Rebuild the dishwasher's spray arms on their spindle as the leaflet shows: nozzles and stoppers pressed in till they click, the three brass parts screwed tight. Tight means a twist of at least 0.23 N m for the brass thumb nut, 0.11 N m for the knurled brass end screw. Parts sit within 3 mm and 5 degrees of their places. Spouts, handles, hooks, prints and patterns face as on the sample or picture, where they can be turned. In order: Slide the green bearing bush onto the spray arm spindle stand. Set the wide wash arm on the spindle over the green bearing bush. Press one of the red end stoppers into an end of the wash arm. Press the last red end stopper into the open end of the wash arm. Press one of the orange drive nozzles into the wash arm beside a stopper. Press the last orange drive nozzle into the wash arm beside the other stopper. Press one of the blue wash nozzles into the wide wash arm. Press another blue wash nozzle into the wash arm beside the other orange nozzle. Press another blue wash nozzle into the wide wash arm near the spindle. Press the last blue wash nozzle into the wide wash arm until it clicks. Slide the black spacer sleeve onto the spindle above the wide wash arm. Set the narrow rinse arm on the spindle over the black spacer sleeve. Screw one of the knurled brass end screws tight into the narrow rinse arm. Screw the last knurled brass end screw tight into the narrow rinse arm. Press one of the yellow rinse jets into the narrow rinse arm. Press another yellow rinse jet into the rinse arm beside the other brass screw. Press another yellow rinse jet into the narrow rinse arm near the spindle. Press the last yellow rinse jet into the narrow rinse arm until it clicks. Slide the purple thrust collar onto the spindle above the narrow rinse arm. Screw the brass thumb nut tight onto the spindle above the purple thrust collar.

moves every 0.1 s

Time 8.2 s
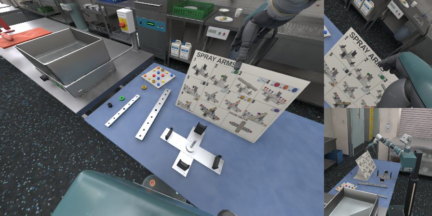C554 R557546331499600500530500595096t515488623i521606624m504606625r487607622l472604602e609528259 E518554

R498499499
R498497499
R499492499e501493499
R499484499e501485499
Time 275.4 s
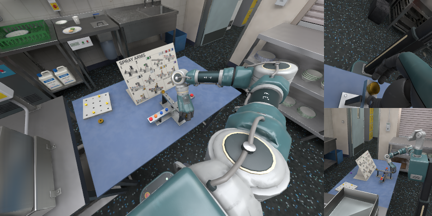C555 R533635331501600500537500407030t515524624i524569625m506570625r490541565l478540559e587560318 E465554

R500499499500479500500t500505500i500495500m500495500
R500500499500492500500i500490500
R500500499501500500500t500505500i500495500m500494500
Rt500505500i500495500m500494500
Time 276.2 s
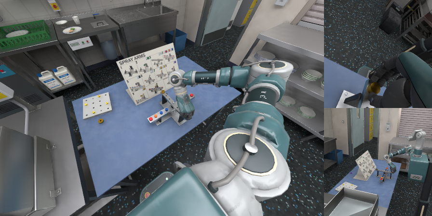C555 R533635331501600500547500412016t515531623i524562625m506562625r490541564l479539558e585560319 E465554

R500500499500505500500t502522493i498488496r500500497l501500497
R500499498500517500500t503522493i498487496m500490496r500500497l501501497
R500499498500530500500t503522492i497486495
R500499498500541500500r500500497l500500498
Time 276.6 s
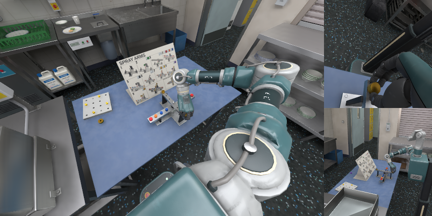C555 R533635331501600500526500404015t513532624i525561625m506562625r490540561l479540555e588560317 E465554

R499499498500544500500t506523491m499489495l500500498
R499499498501537500500t508526490i497486495m499487494r500501497l500500498
R499499498501526500500t510528488i497485494m499486493l500501498
R498499499500514500500
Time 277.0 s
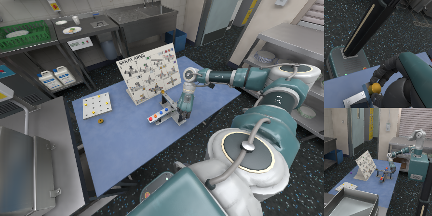C555 R533635331501600500475500403014t509532623i524559625m506562625r490541558l479540552e594557311 E465554

Rt512528489i497486495r499501498l500501499
Rt513527489m500485493l500501499
hold
R499500499500501501500
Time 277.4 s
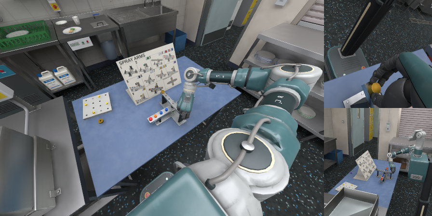C555 R533635331501600499471500404013t509533623i525559625m507563625r490542556l478541551e595557310 E465554

R499500499500504501500t514527489i496486494r500501500
R499500499501507500500
R498500499501509500500t515528489i496485494
R498500499500509500500
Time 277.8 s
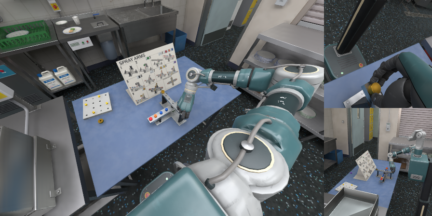C555 R533635331501600499461500408014t509533623i524559625m507562625r490543556l478541551e596557309 E465554

R498500499500509500500t517528488
R498500499500508500500
R498499499501507501500
R499499499501506501500t519528488m498485493
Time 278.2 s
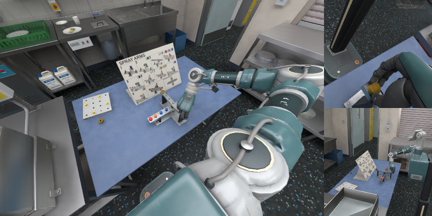C555 R533635331501600499452500412013t508533623i524559625m507562625r490543556l478541551e597556307 E465554

hold
hold
Rt514519494i497490496m500491496
R498498499t503505499i499497499m501498499
Rt500499500i500501500m501501500
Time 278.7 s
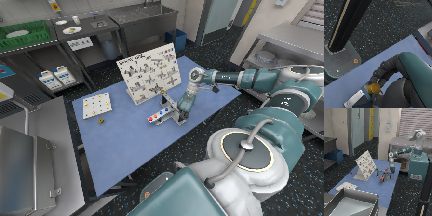C555 R533635331501600499450500413013t508533623i524560625m506562625r490543556l478541551e598556307 E465554

R499499499t500499500i500501500m500502500
Rt500499500i500501500m500503500
Rt500498499i500502499m500503500
Rt502493500i500507499m500507500r500499502l500499501
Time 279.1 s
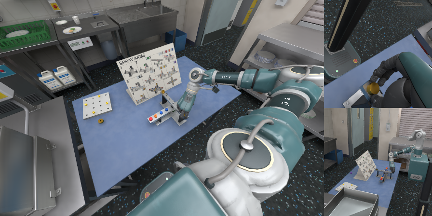C555 R532635331500600500450500413019t508530623i525563625m506564625r490543556l478541551e598556306 E465554

Rt505493501i499509500r500499504l501497503
Rt505495501i499506500l501498505
Rt504498501r500499506l500499503
Rl500500502
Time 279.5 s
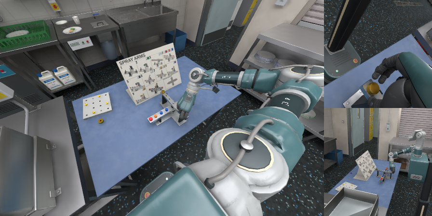C555 R533635331500600500450500413032t513523624i524570625m506570625r490541561l479539555e598556306 E465554

Rt502500500r500499505l500500502
R500499499r500500502
R500495499r500500502l501500502
R499492499l501500502
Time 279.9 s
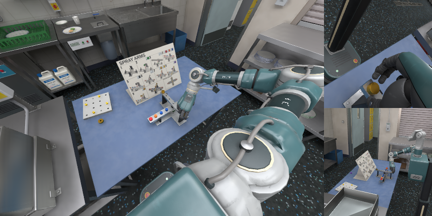C555 R533634331500600500450500413032t515523624i524570625m506570625r490540565l478539557e598556306 E465554

R499490498
R500490498
R500490499l500500501
R500490499
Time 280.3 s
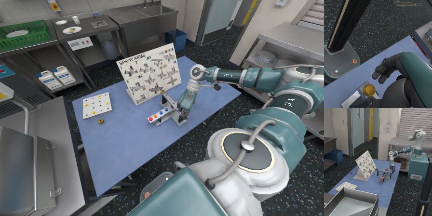C555 R533630331500600500450500413032t515523624i524570625m506570625r490540566l479539559e599555305 E465554

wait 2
R499499498
hold
Ri500500501
Rt500496501i499505502m500496498
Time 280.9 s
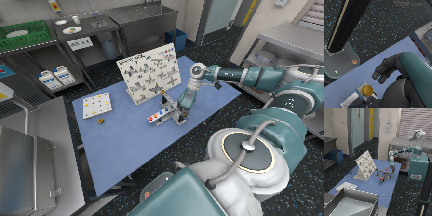C555 R533628331500600500450500413032t515523624i524571625m506570625r490540566l479539560e599555305 E465554

Rt500486502i497517502m499484487
Rt500474501i495527500m499475469
Rt500470498i493527497m500478461
Rt500478497i494518496m501490469
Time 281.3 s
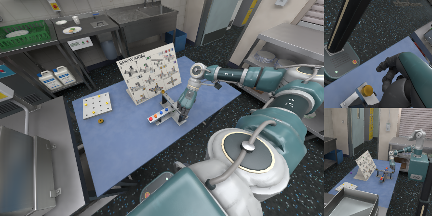C555 R533628331500600500450500413057t515499626i519597626m505545594r490540566l479539560e599555305 E465554

Rm501498481
hold
Rm500500495
hold
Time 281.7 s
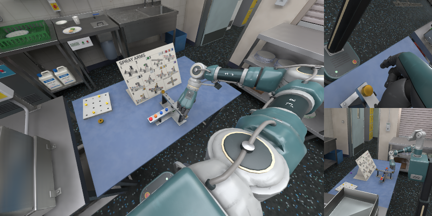C555 R533628331500600500450500413071t515488623i515605623m506543576r490540566l479539560e599555305 E465554

hold
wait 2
R496498499500497499500t500503501i500489502
R492497501500493499500t500509501i500484502
R486496503500488500500t500511501i500483501
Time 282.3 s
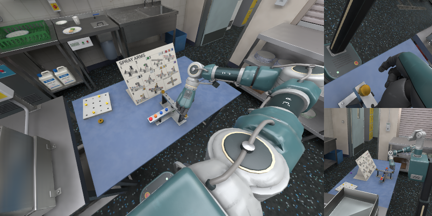C555 R530628332501600500456500410059t515494624i515592625m506543574r490540566l479539560e598555307 E465554

R482496504500485500500t500512500i500487500
R478496505500482500500t500511500i500488500
R477497505500481500500t500512500i500487500
R476498505500481500500t500513500i500488500e473505525
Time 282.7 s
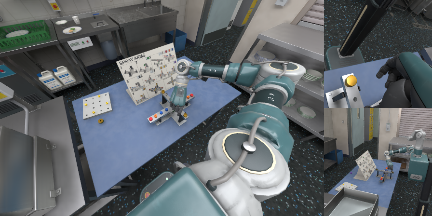C555 R522627334501600500480500402036t515509624i515576625m506543574r490540566l479539560e589559316 E465554

R477499505500481500500t500511500i500489500e473503523
R477499505500481500500t500510500i500495500
R477500505500481500500t500509500i500496500
R477500505500481500500t500506500i499500500
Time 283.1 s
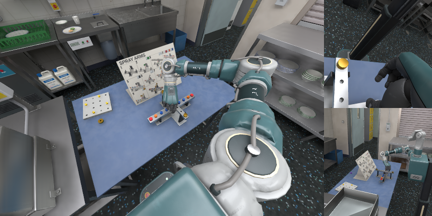C555 R512626337501600499508499400020t515521624i515569625m506543574r490540566l479539560e577560325 E465554

R477500505500480500500t501505499i501491498m500501499r500500499l500500499
R477500505501480500500t500501500i500499500m500501500r500499500l501500500
R476501505501481500500t500502500i500498500r500499500
R477501505500481500500t501514497i501490497m500500499r500500498l500501499
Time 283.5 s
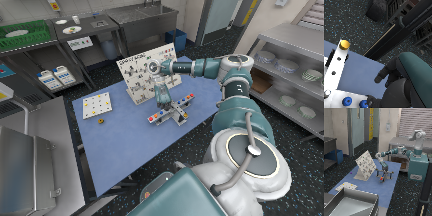C555 R504627339501600500532500405016t515524624i516566625m506544574r490540566l479539559e564562332 E465554

R477501505500481500500t500501500i499501500m500500501r500501500l500500501
R477501505500481500500t500505499i500496499m500499500r500501500l500501500
R477502504501481500500t499495502i499507502m500500501r500500501l500500501e466495510
R477502505501481500500t500497501e466488509
